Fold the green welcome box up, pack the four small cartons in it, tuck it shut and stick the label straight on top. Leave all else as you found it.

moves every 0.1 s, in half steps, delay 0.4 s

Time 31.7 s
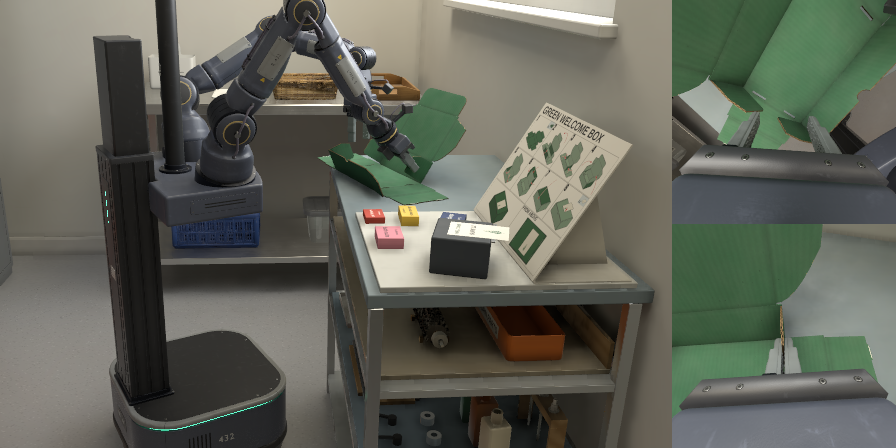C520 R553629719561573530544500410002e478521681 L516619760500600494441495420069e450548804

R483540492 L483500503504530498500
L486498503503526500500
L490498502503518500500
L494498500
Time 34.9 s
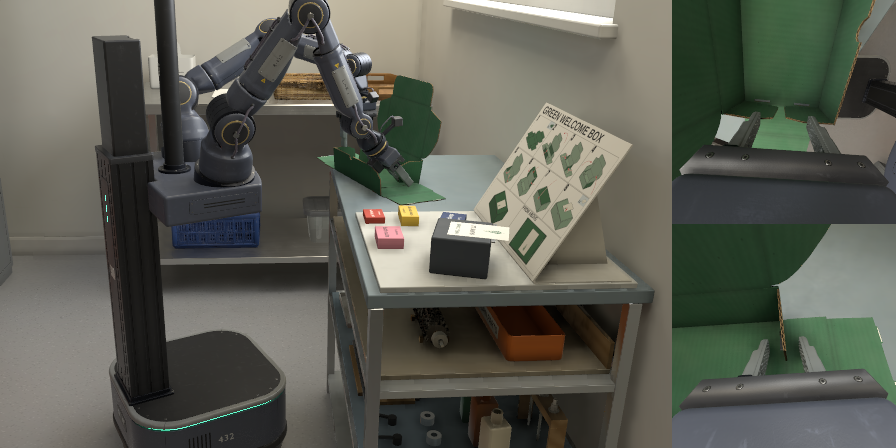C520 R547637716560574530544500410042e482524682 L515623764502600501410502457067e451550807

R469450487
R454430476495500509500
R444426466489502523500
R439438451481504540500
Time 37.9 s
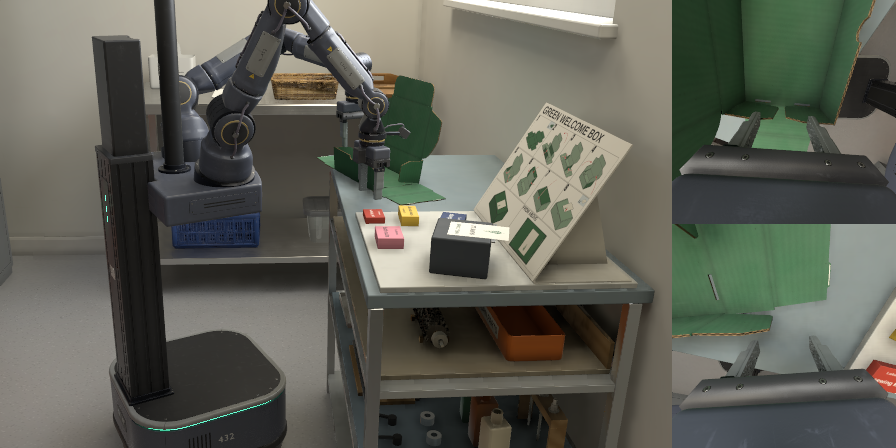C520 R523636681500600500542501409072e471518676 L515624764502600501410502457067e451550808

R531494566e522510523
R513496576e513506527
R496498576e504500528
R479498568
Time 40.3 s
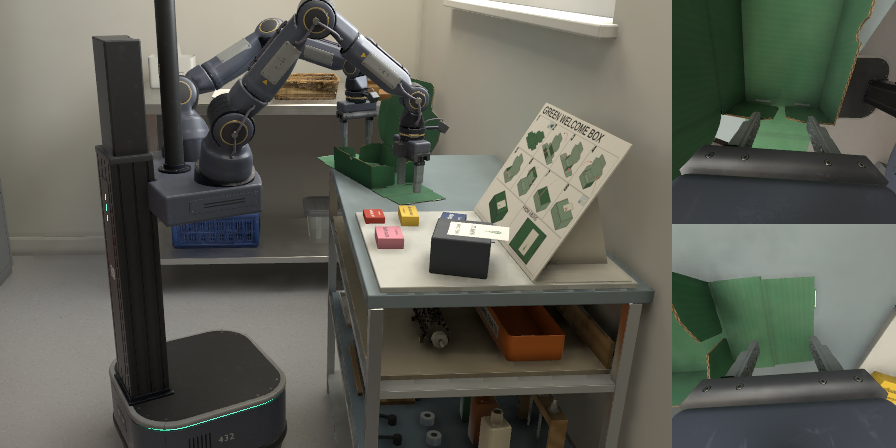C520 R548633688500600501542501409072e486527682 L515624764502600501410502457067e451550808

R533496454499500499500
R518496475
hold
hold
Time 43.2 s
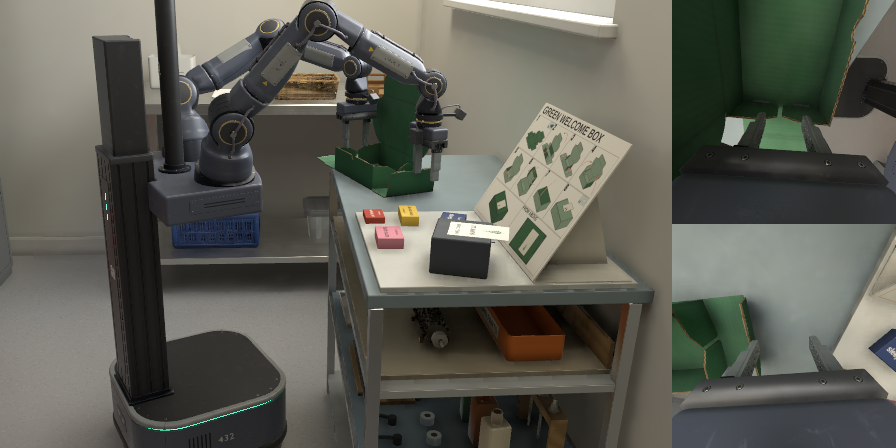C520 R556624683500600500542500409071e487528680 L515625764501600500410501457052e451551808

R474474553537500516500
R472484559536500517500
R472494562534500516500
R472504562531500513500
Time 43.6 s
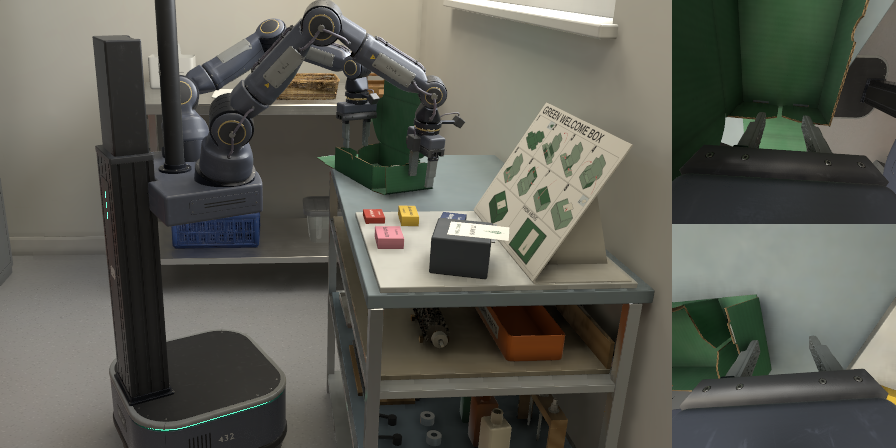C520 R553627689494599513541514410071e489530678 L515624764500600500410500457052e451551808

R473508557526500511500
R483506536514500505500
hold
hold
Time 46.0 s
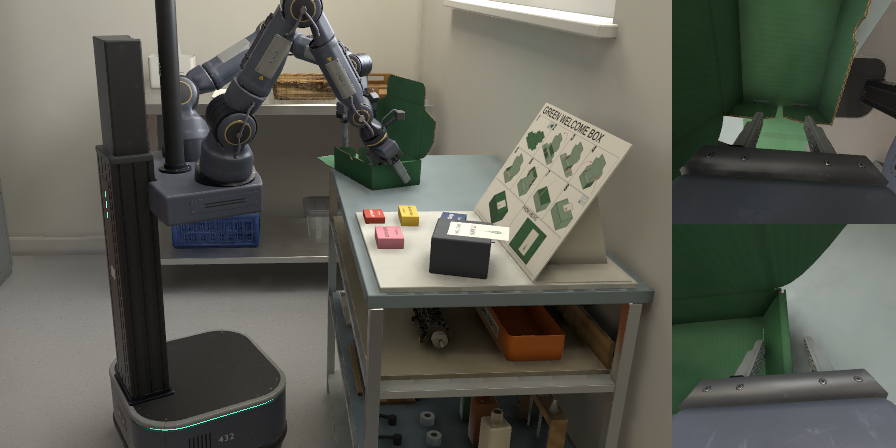C520 R544634715552582524542500409056e476520682 L514624764500600500410500457059e451550808

hold
R499500499500500500460
R500498500499500499473
hold
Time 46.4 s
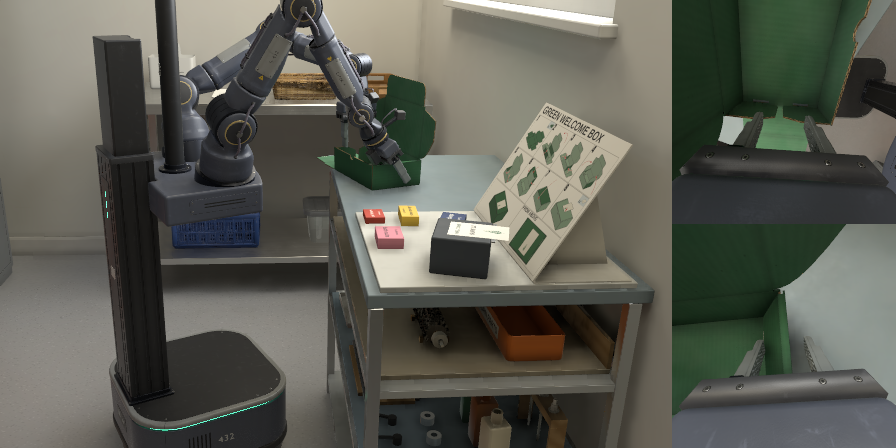C520 R544634715552582524541500409056e476520683 L514624764500600500410500457059e451550808

R499502501
hold
hold
R497502503500500500497
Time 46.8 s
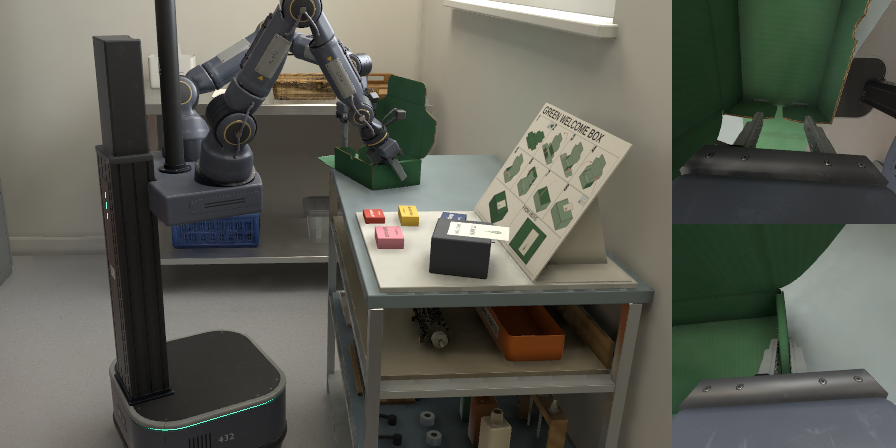C520 R545634715552582524542500409009e476520682 L514624764500600500410500457059e451550808

R500508503
R501516501
R501526501
R501536501
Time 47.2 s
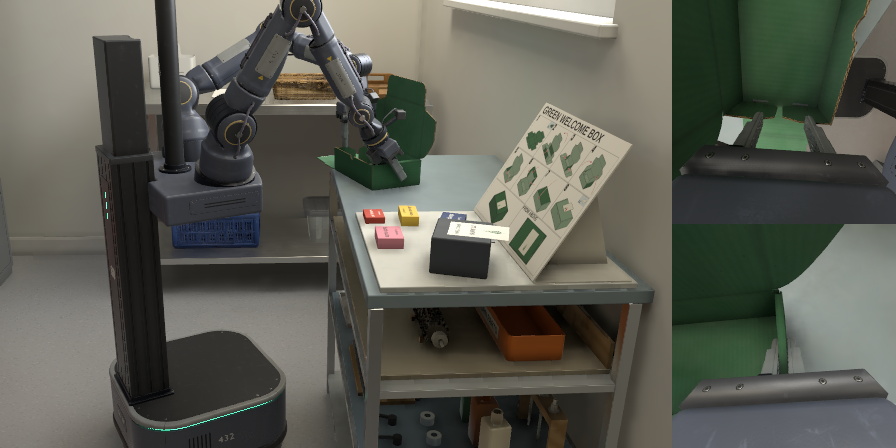C520 R545634715552582524542500409009e476520682 L514624764500600500410500457059e451550808

R501542501500500503505
R499544501
R499536501499502501506
R499530501500500500505
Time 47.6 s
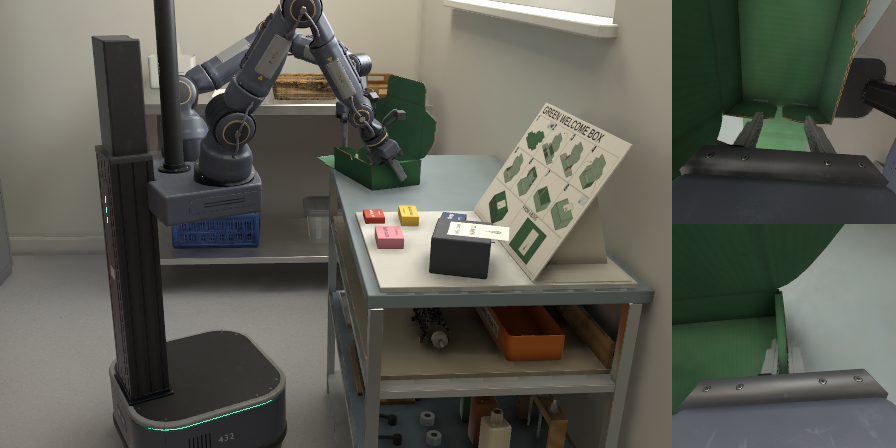C520 R545634715553581524542500409010e477520682 L514624764501600500410501457059e451550808

hold
hold
hold
hold
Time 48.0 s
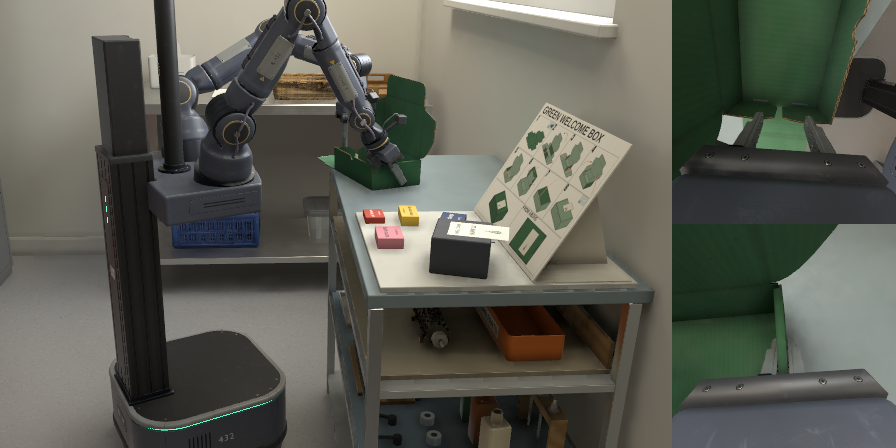C520 R545637715551583523542500409010e479522683 L514624764500600500410500457059e451550808

hold
R500516503 L491490516501488501513
R500506503 L484472534501470501500
R500504503 L479474554500450500500
L472488570499434499500e460472542
L469496576500426500500e459476543
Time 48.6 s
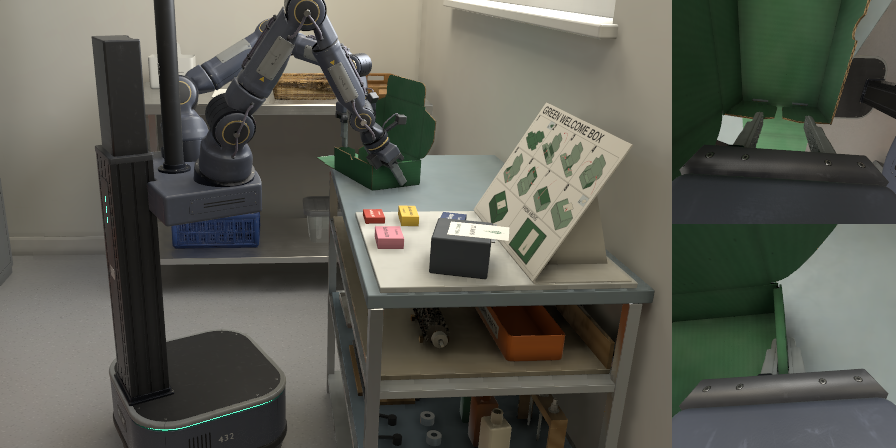C520 R545637715551583524542500409009e479522682 L514624765500600500410500456059e451550808

L471498574500426500500
L471500574500426500500
L472500573500428500500
L472500573500426500500
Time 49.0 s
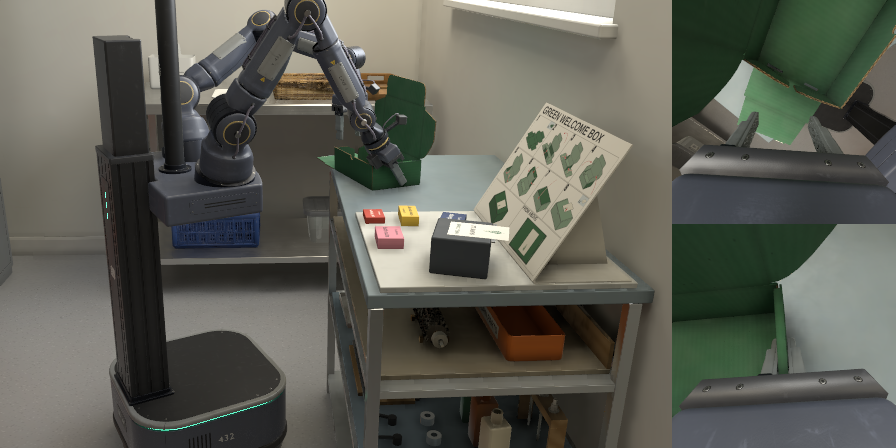C520 R545637715551583524542500409009e479522682 L509620778500600500436500423072e444545814

L471502574500426500500
L471512577500426500500
L472526573501432501500e474498522
L481548549501456501500
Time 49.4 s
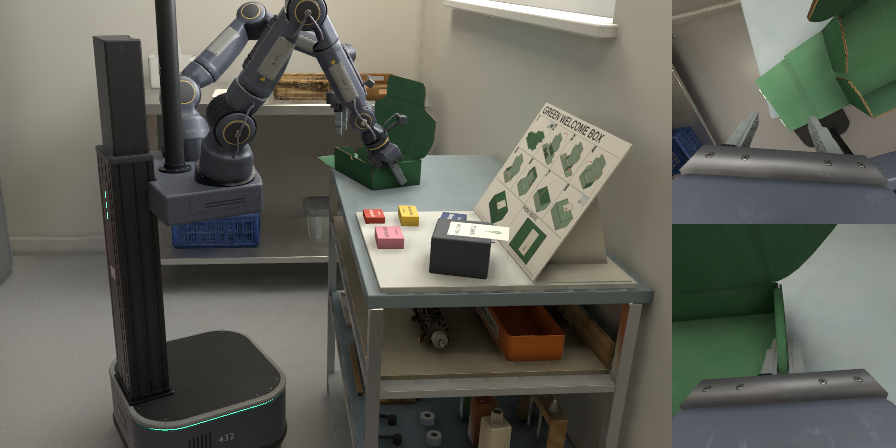C520 R545637715551583524542500409009e479522682 L503620794500600500487500401072e434539821

L491562519500482500500
L497540503
hold
L499500499
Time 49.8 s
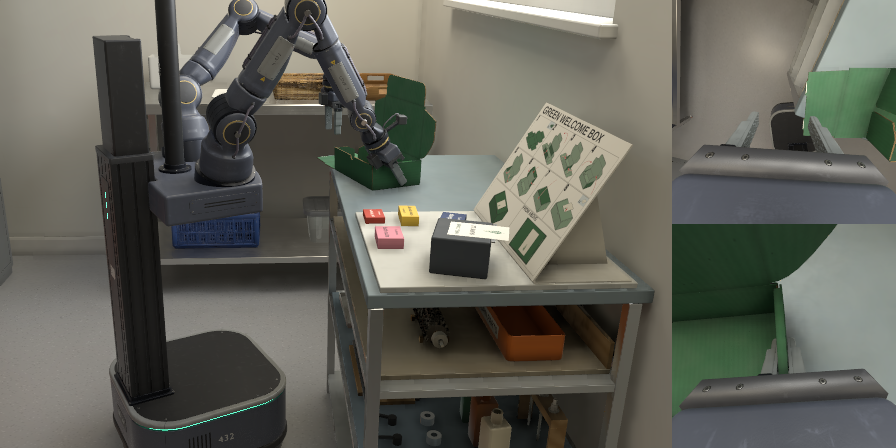C520 R545637715551583524542500409009e479522682 L497624810500600500538500408072e427536825

hold
hold
L498514496500498500500
L498528493
L498532493
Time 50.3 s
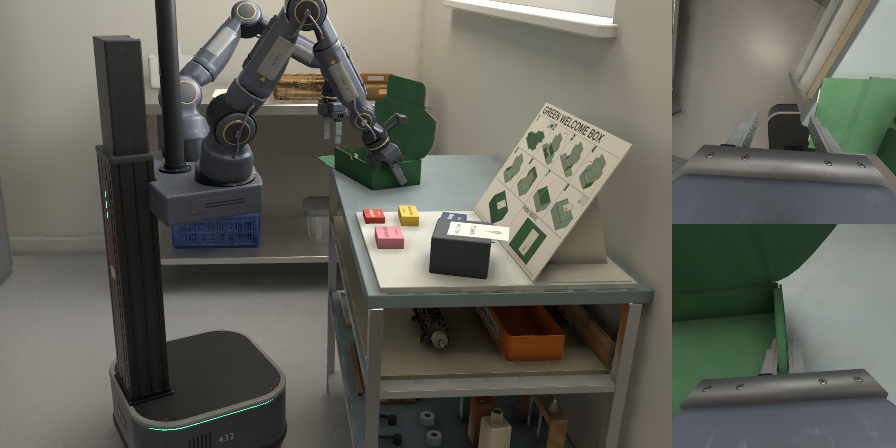C520 R545637715551583524542500409009e479522682 L497632811500600500542500409072e428539827

L500528494
L500522497
L500518497
L503510491
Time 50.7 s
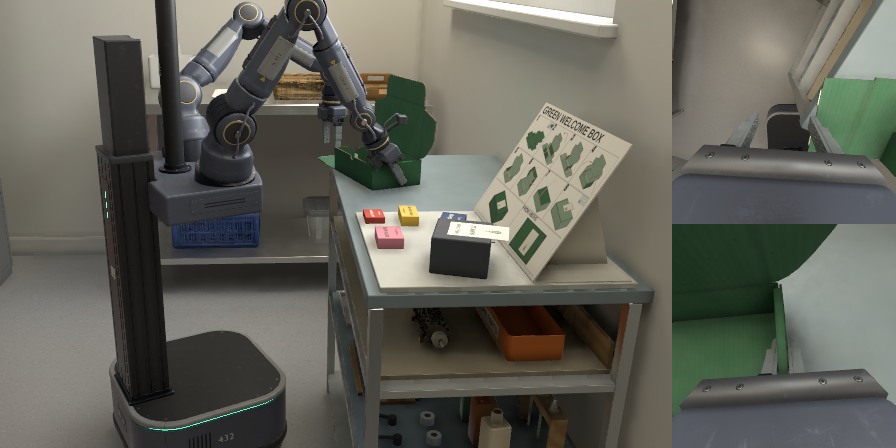C520 R545637715551583524542500409009e479522682 L497636810500600500543500410072e429540826

L504500487
L504492490
L503482491
L503464489
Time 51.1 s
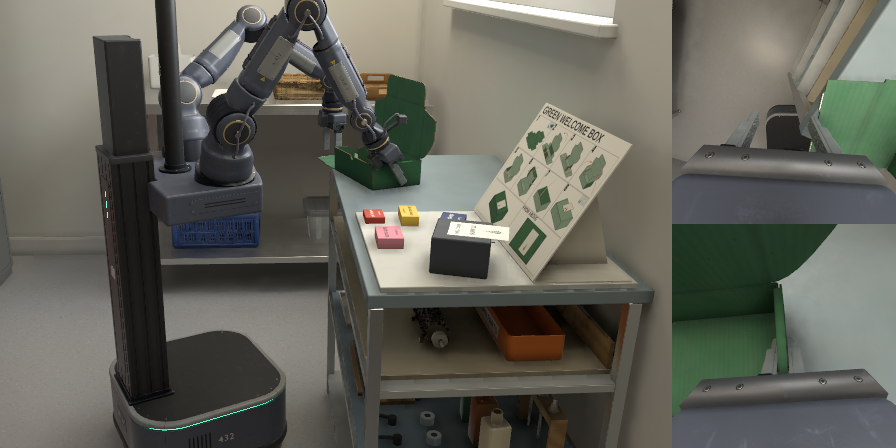C520 R545637715551583524542500409009e479522682 L497640809500600500543500410071e432542826

L505450483
L512442470
L516444457
R499502504 L520454450e512496481
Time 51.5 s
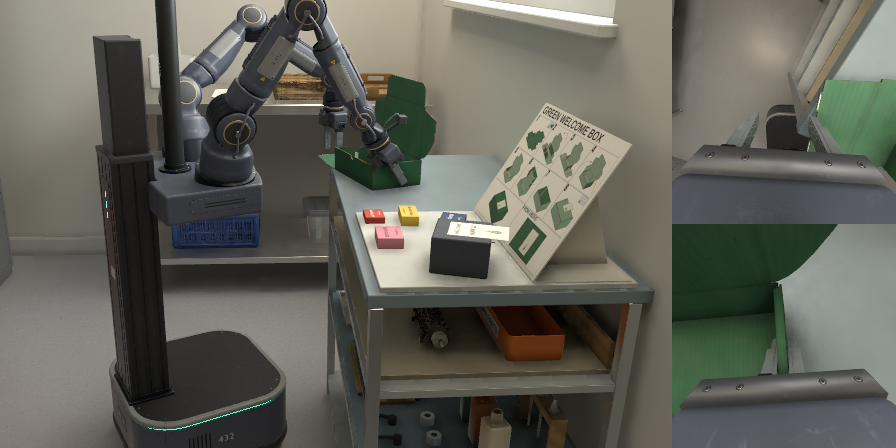C520 R545637715551583524542500409009e479522682 L498638808499600500543501410071e432541825

L520470450
L519490457
L513508466
L508528474496500499500
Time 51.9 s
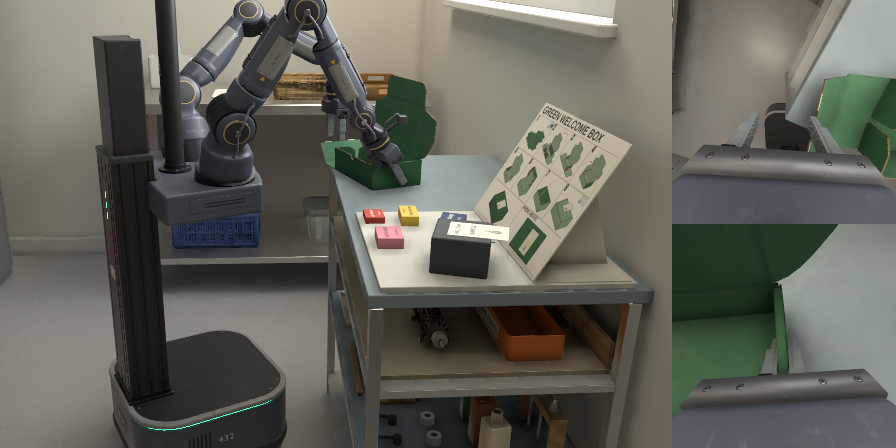C520 R545637715551583523542500409009e479522682 L501626802500600501543501410071e431537822

L507536479491500495500
L511514474481500491500
L515480464471500487500
L519470457466500484500
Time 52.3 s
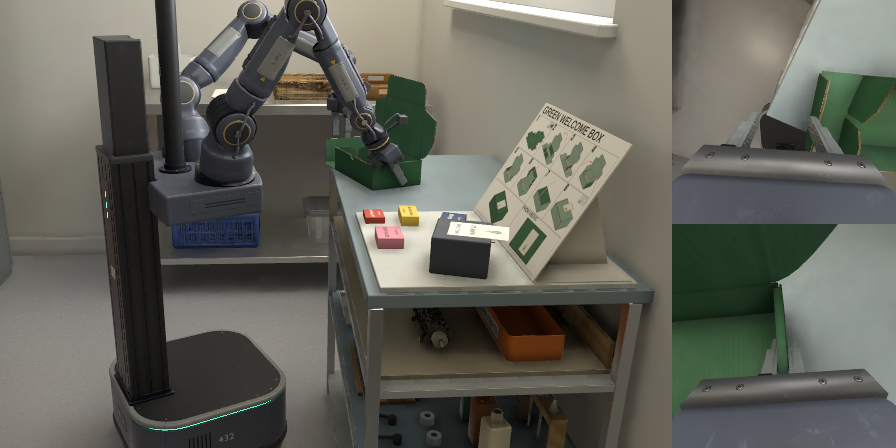C520 R545637714551583524542500409009e479522682 L504625794500600500543500410071e435538818

L521476449464500483500
L524486443464500483500
L525494441466500484500e504536531
L527502440470500485500e513542527
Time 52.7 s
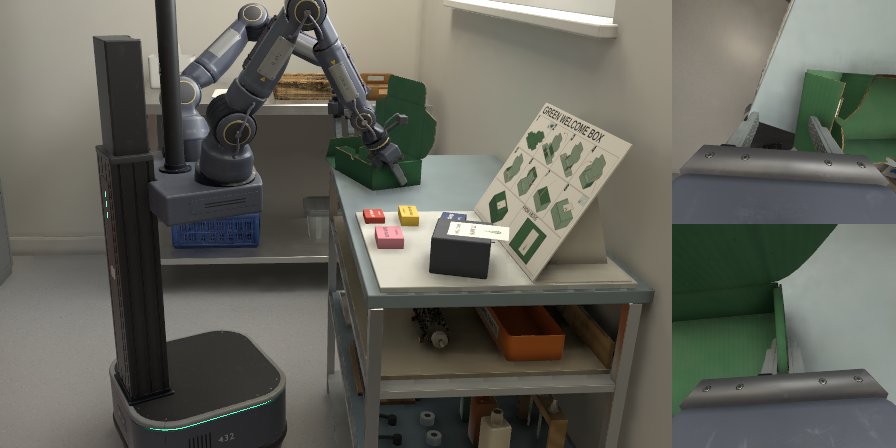C520 R545637714551583524542500409009e479522682 L507626788507598484542482411071e434540822

L525508444473500488500
L515506464484500493500
L504504490
hold
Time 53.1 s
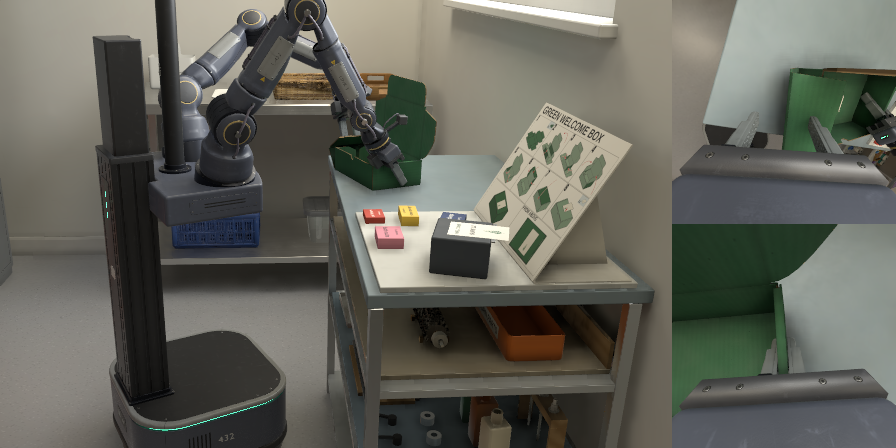C520 R545637714551583524542500409009e479522682 L513624776519589459538455419072e433545828

hold
L512500481506494494484
L525500463511490488500
L523504461520488488500
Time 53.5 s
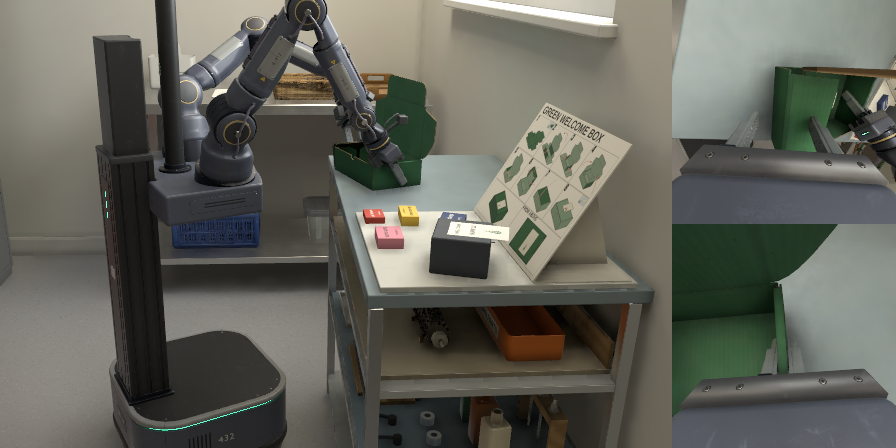C520 R545637714551583524542500409009e479522682 L516625769523584450535445424072e435550831

L515510476527488489500
L511514486532488489500
L507518493538488489500
R499502504501500496500 L504518498541490489500
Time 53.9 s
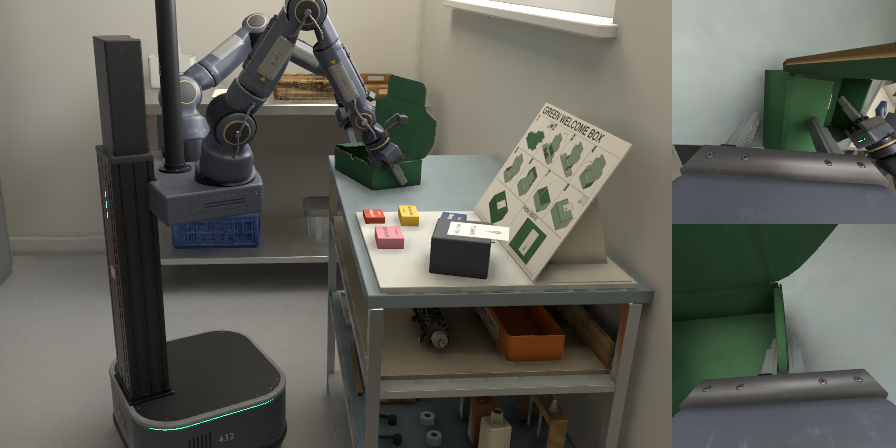C520 R545637715551583523542500409009e479522682 L519625764530585456536447423072e437548826

L503518503541492489500
L500520508542492488500
L496518516542494488500
L493518521542496488500e500490404
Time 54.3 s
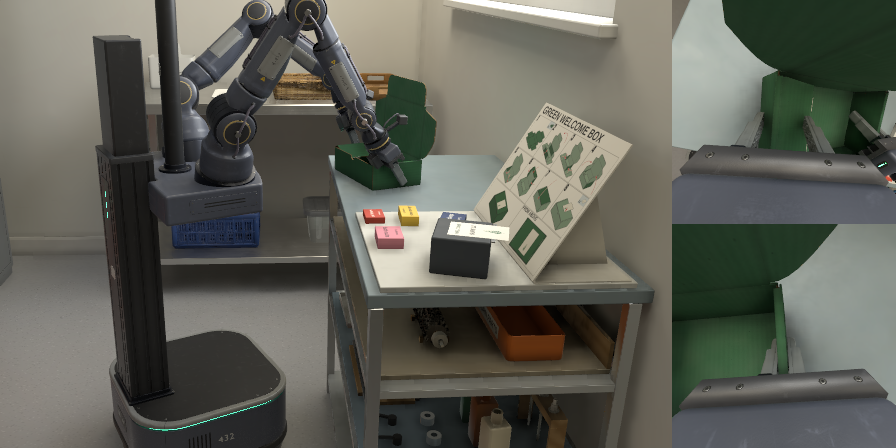C520 R545637715551583523542500409009e479522682 L522628761540590481540465415056e440537809

L492518526539498488500
L493510519524498492500
hold
hold
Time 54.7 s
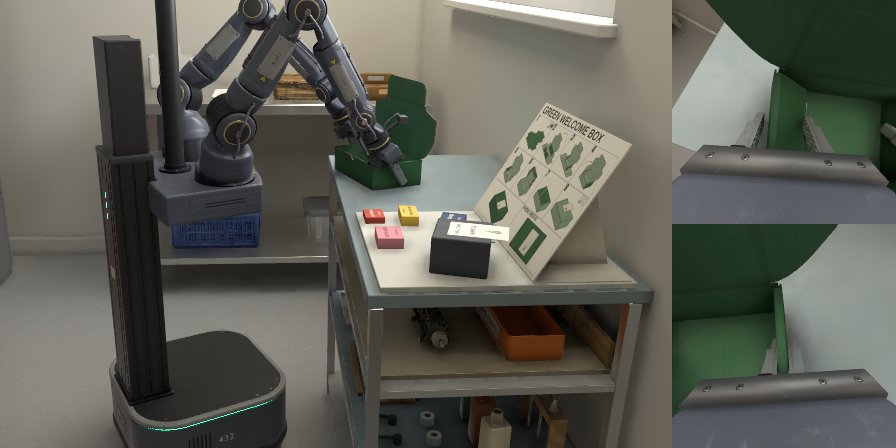C520 R545637715551583523542500409009e479521683 L522632763548587511542489410056e441530786

hold
L497500503500500500460
L499500501501500499460
L499500501503500500460
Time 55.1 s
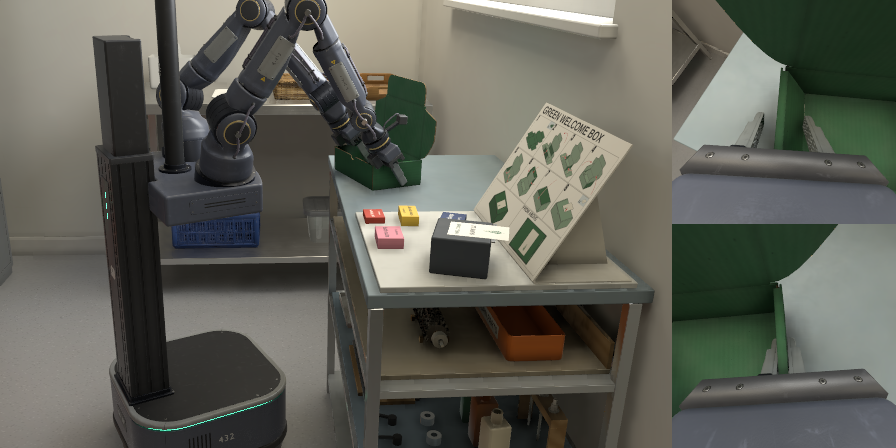C520 R545637715551583523542500409009e479522683 L522634766552582524542500409056e441530774

L497498500501500501500
hold
L497498503500500500465
hold
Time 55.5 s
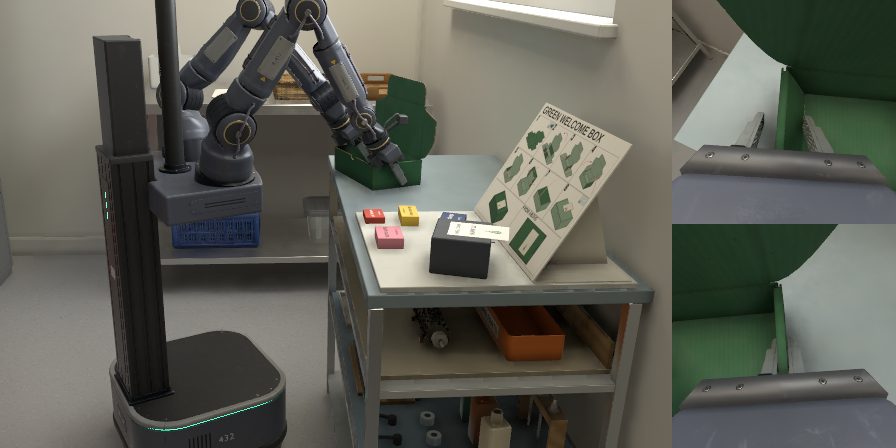C520 R545637715551583523542500409009e479522683 L522634766552582524542500409056e441530774

hold
L498502496500500500497
hold
hold
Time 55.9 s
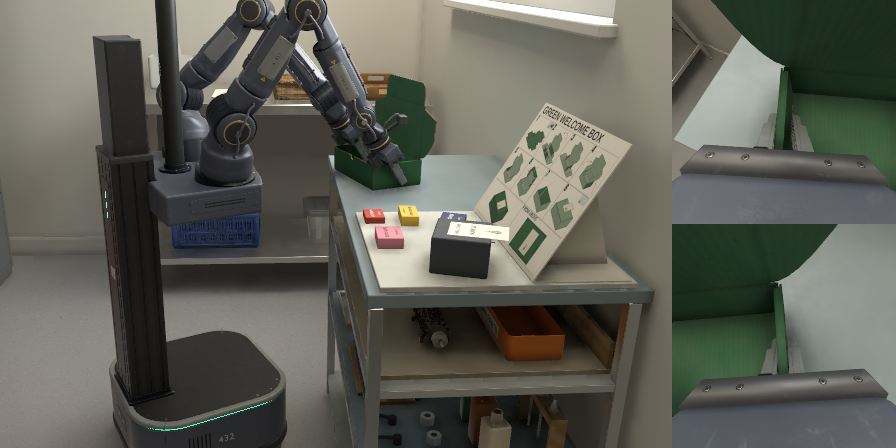C520 R545637715551583523542500409009e479522682 L522634767552582524542500409013e441530774

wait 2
L498508496
L499516499
L499526499
L499536499
L497544497500500500505
L497546497
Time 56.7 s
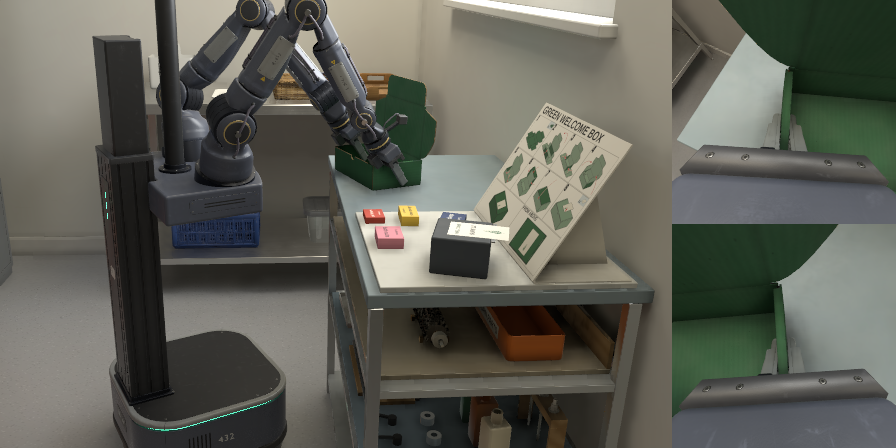C520 R545637715551583523542500409009e479522683 L522634767552582525542500409009e441530774

hold
L499534499
hold
hold
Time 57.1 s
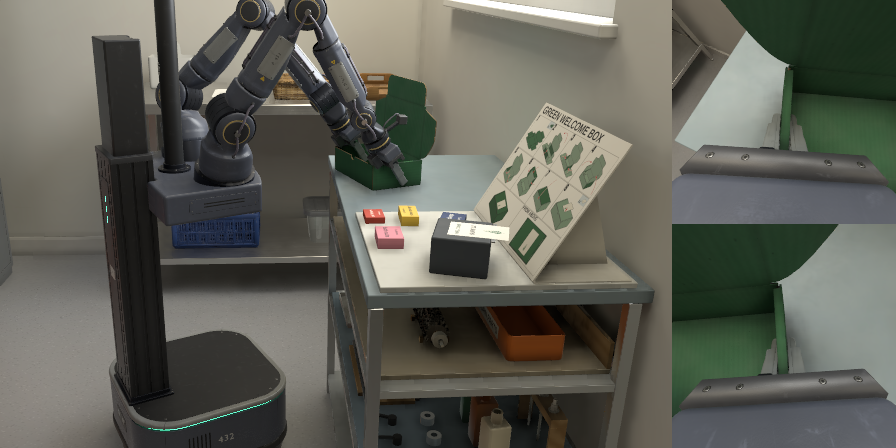C520 R545637715551583523542500409009e480522683 L522636767552582525542500409010e441531773

hold
hold
R493504499496500510500 L494516497496500510500
R487504496491500521500 L487506493489500523500
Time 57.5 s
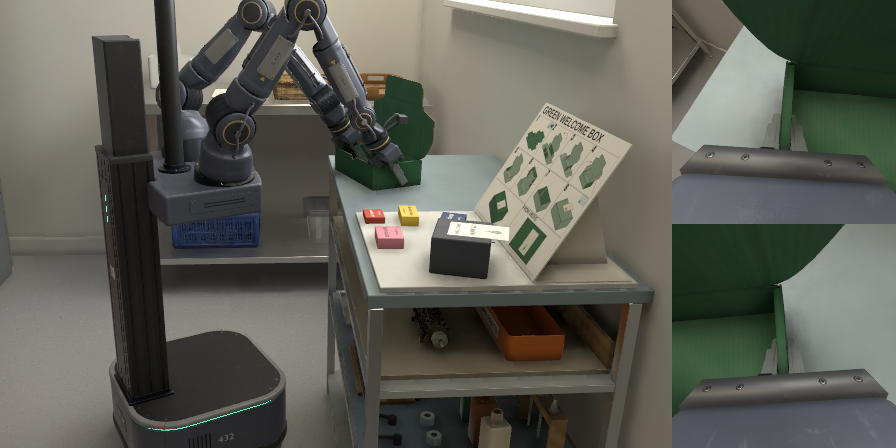C520 R545637715551583523542500409009e479522683 L521637767551583524542500409009e442532773

R484504493487500531500 L483504492485500530500
R481504493484500534500 L483504492484500532500
R480506492484500534500 L481506491484500534500
R480506492484500534500e513508548 L481506491484500534500
R481504493484500532500 L481506491484500532500
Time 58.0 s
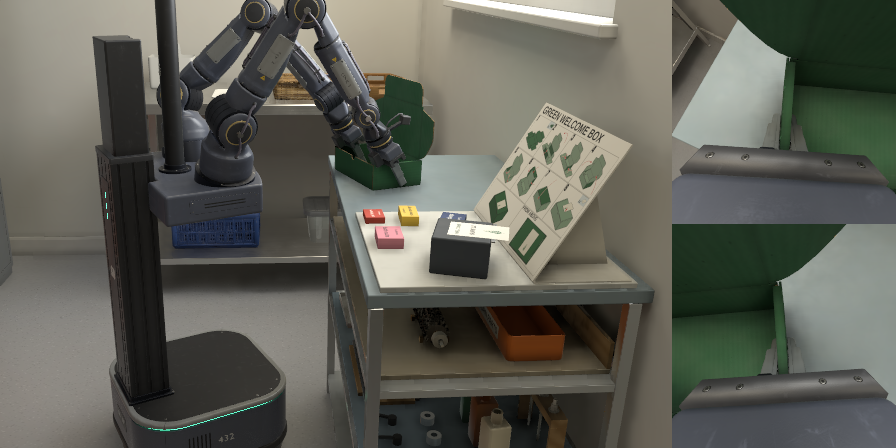C520 R544638714543588520542500409010e478521686 L520638766542588520542501409010e443532779

R479508491482500533500 L479508491484500534500
R476510491484500534500 L477510489484500534500
R480510486485502530500 L483510486485502530500
R484506465491508519500 L498506470492508520500
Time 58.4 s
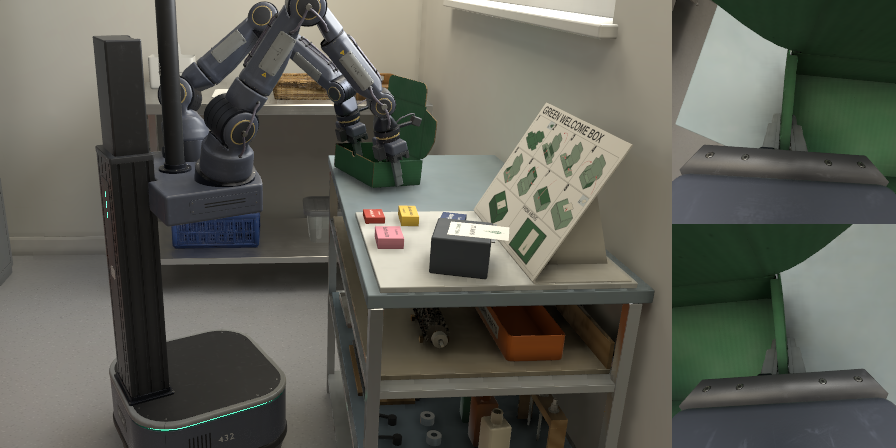C520 R542638713522597510542500409010e479521695 L517638765521597510542500409010e447537790

R481504438497516509500 L511504450497516509500
R477502417499522504500 L518502432500522503500
R476500409499524501500 L522500422500524500500
R476500406499526501500 L528500419500526500500
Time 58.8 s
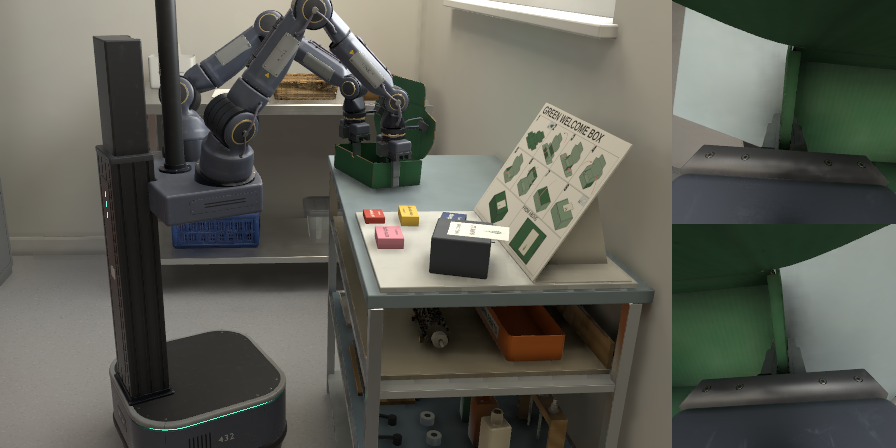C520 R538639710502600501541500409010e482524700 L514639762502600501541500409010e451544795

R477498411499526501500 L526500420499526499500
R478498421499522501500 L524500426499522499500
R483498437500518500500 L520498439500518497500
R489498465500512500500 L510498466500510497500
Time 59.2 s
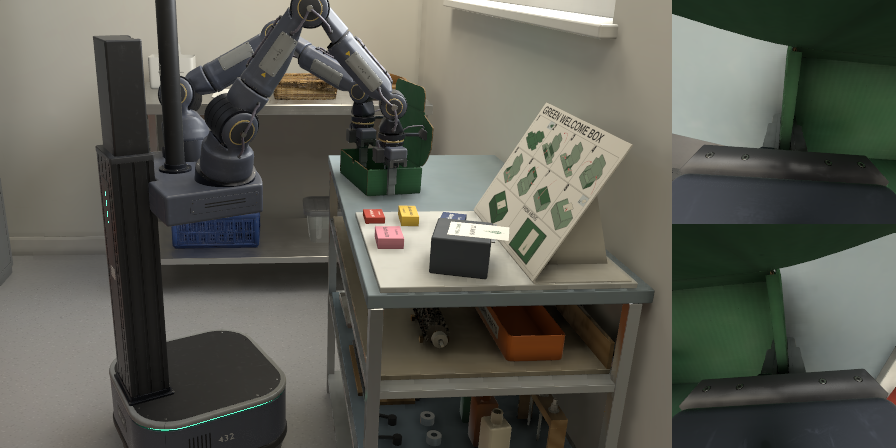C520 R534639692501600500526500403009e481522694 L519639747499600500526500403009e456550786

R493498490499504501500
R497498503 L499498501
hold
hold
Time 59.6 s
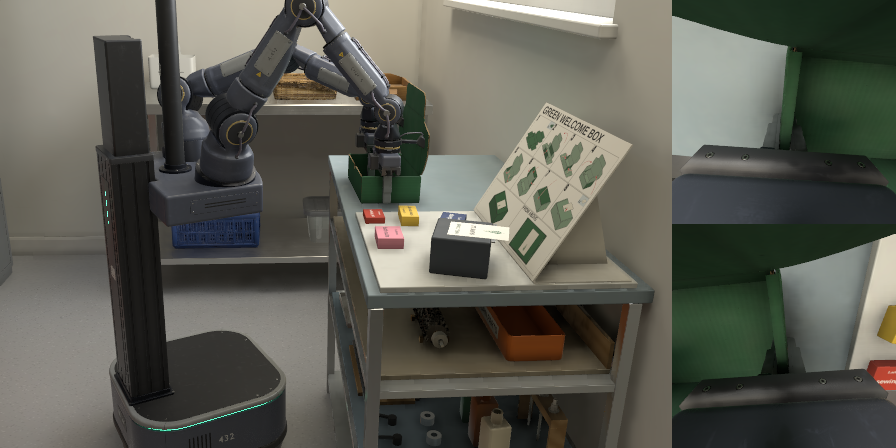C520 R531639676501600500510500401009e479521686 L525639733499600500510500401009e460558774

hold
R496498502
hold
L499496499
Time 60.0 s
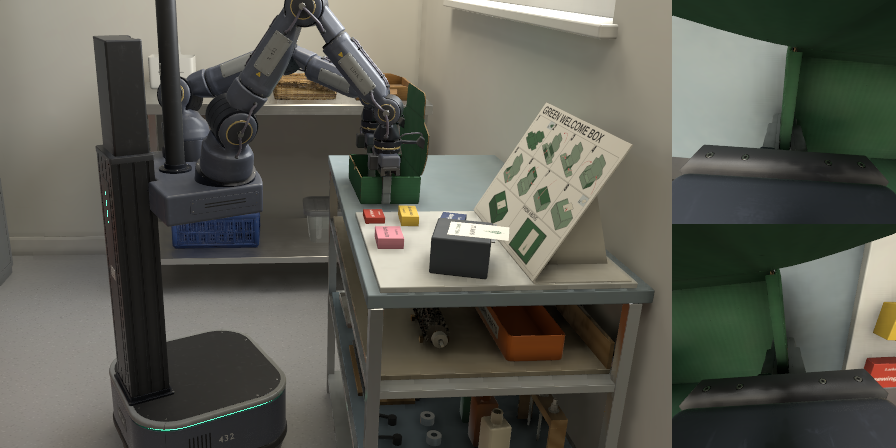C520 R530639675500600500510500400009e479521686 L525639733499600500510500400009e461559772

R496498502
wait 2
R496498502500500500517 L499498499500500497517
R496496502 L497496497
R496488502 L497488497
R497482503 L497482500
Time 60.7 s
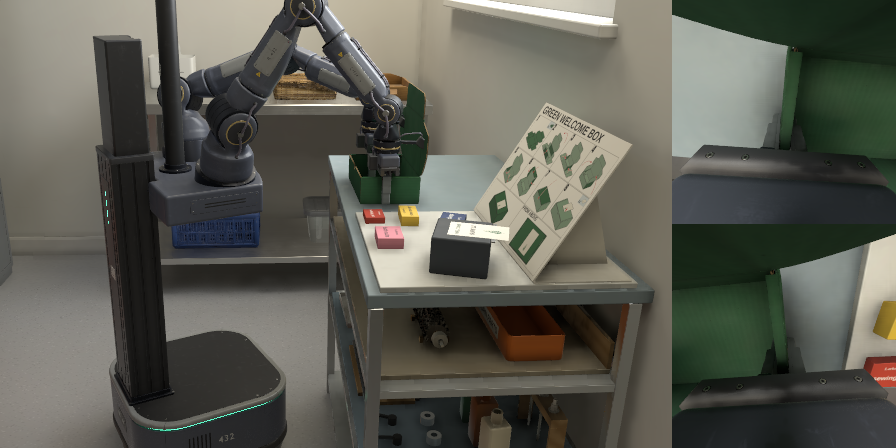C520 R530639675501600500510500400009e479521686 L525639732499600500510500400009e461559772

R497486500 L496486502
L497496500500500500500
hold
hold
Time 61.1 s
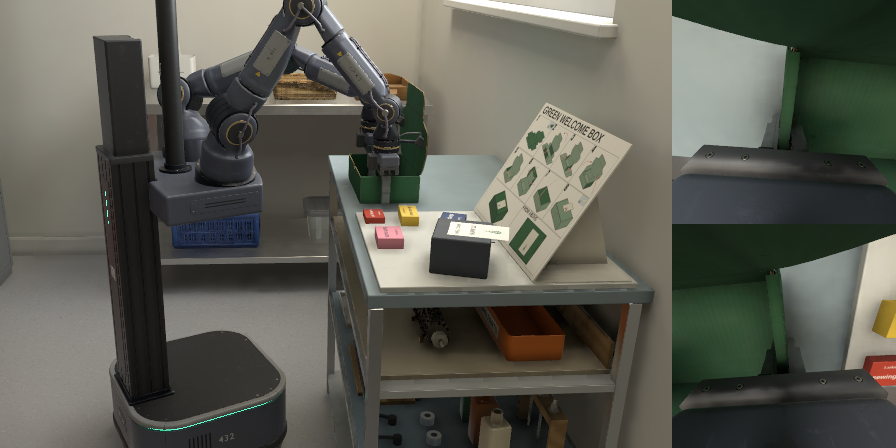C520 R530638675501600500510500400013e478521686 L525638732500600500510500400019e460558772

R499498501
hold
L497498503
hold
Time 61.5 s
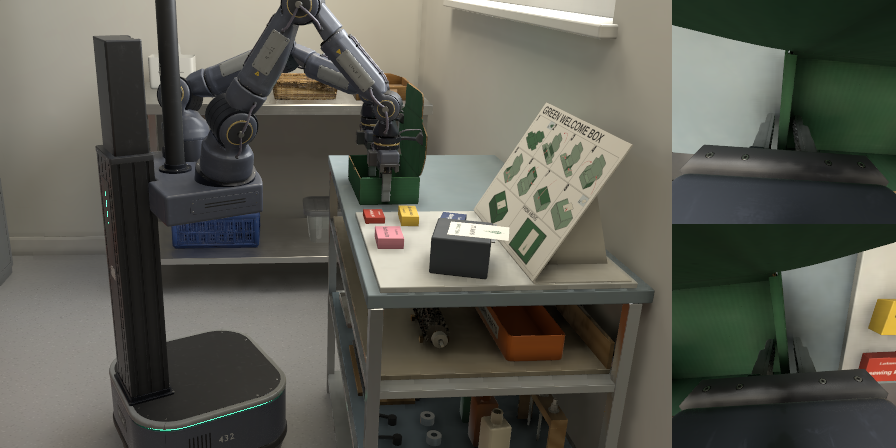C520 R530637675500600500510500400026e477520685 L525637732500600500510500400026e460558772

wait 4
L496500502e503506506
hold
hold
R497498500
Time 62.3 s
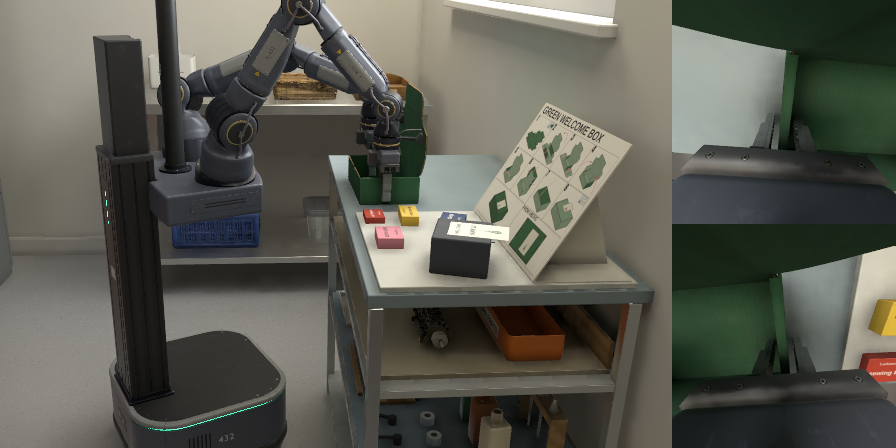C520 R530637675500600500510500400026e477520685 L525637732500600500510500400026e460558772

hold
R497494500 L497494500
R497482500e506486506 L497480500e501486499
R499464501e506468506 L497464500e501468499
R499452501500500500500e503458503 L499452501e501458499
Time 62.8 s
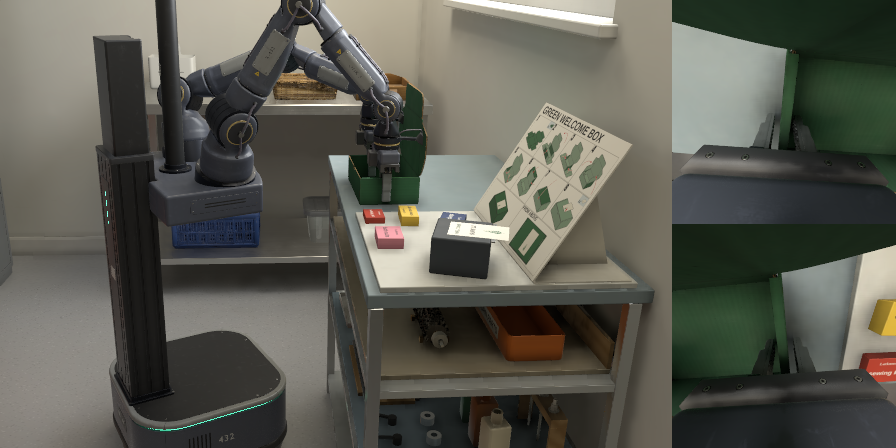C520 R530637675500600500510500400026e477520685 L524637732500600500510500400026e460558773

R497446500e497456500 L496448502e500458500
R497450500e497458500 L497450500e500460500
R496456502e501462501 L499456501e501462499
R496466502e507464501 L499466501e503466497
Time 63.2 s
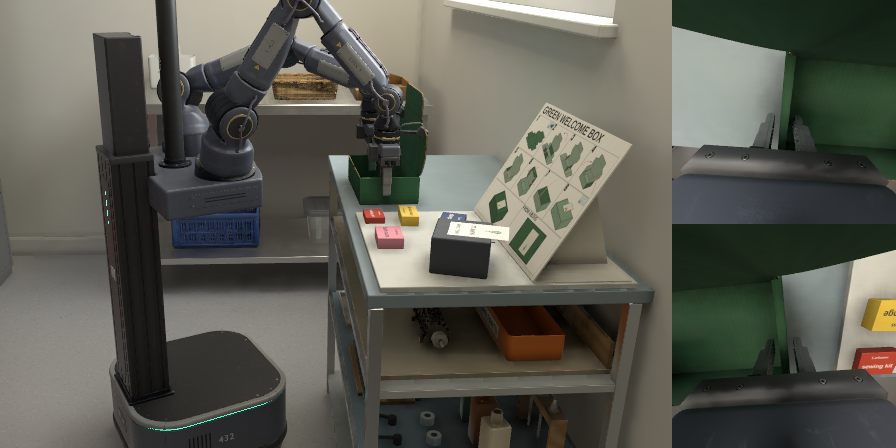C520 R530631675500600500510500400026e477516686 L524631732500600500510500400026e460554773

R497480500e513476501 L497480500e504476498
hold
hold
hold
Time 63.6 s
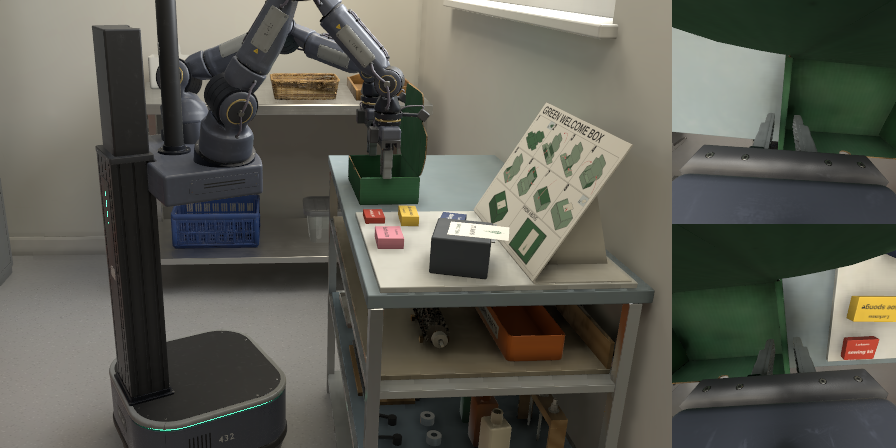C520 R530621675500600500510500400026e476507686 L525621732500600500510500400026e460544773

L496496502
hold
R498502493 L496504510
R499512480 L496512521
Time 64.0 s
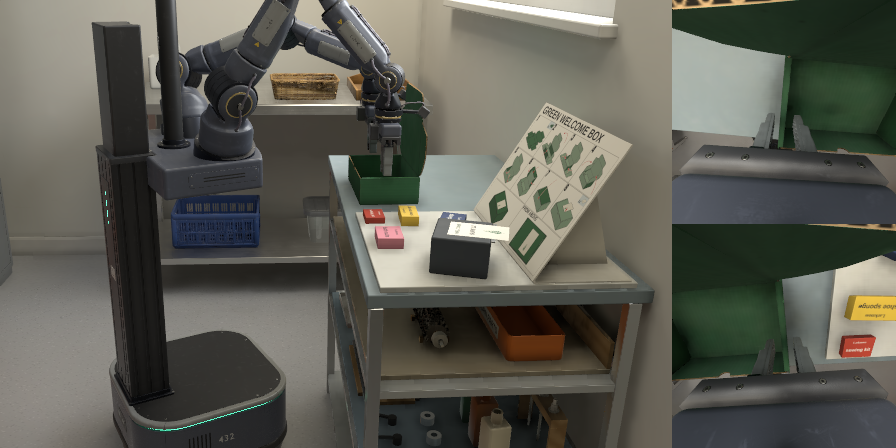C520 R530620675500600500510500400026e478503686 L525620732500600500510500400026e460541773

R499518480 L496518521
R498520493 L496522510
R497522500 L494524503
R497530500 L496530502
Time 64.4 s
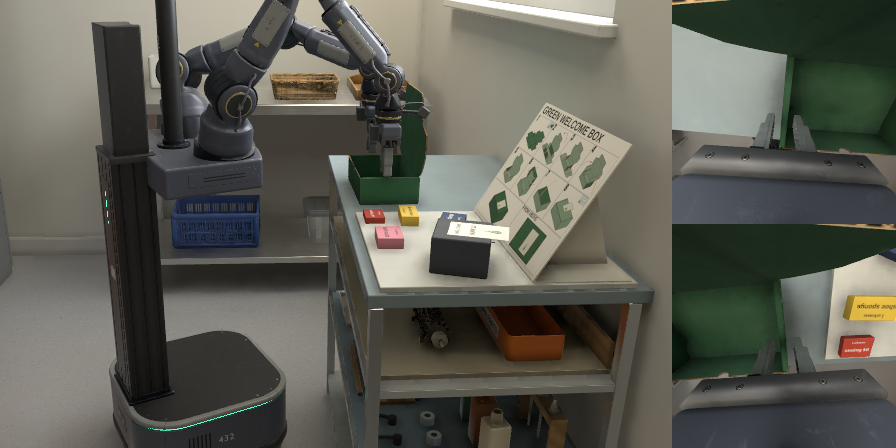C520 R530621674500600500510500400026e478504686 L524621733500600500510500400026e460541774

R496532499 L496534502
hold
R496532499
hold
